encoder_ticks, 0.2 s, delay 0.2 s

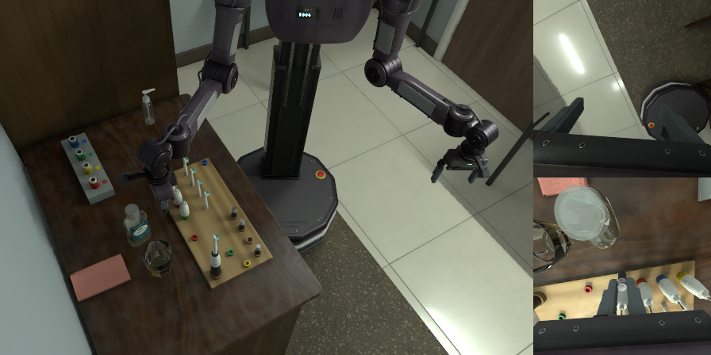R joints 12 7 21 83 20 -97 25, 471 -423 115, 0 1 -100, -92 -39 0, 13. L joints 0 0 37 96 1 -97 -38, 375 457 106, 0 0 -100, 0 -100 0, 110. Torso joints 843. Base. Camera 1217 -239 1256, -59 8 -80, 4 100 7
2180,2122,2293,2993,2270,950,2334,13,2050,2050,2473,3145,2059,948,1612,110,843,0,0,2048

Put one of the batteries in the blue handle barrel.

2127,2160,2425,3037,2365,917,2410,0,2051,2051,2472,3144,2059,948,1613,110,843,0,0,2048
